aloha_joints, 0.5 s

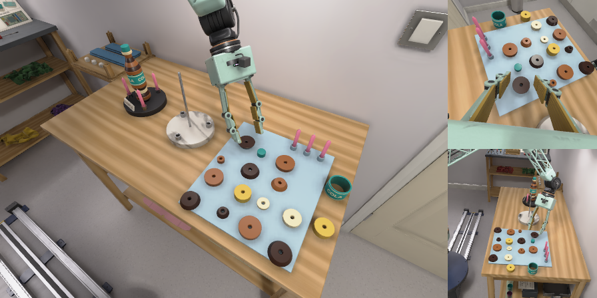R joints -5 54 88 -31 62 -35, 811 -84 74, -27 -47 -84, -87 50 0, 70. Torso joints 151. Camera 365 -294 567, 53 36 -76, 53 -85 -3
[-0.086, 0.948, 1.535, -0.532, 1.079, -0.603, 0.40, 0.151]

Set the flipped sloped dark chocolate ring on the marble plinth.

[-0.088, 0.986, 1.533, -0.542, 1.050, -0.582, 0.40, 0.151]
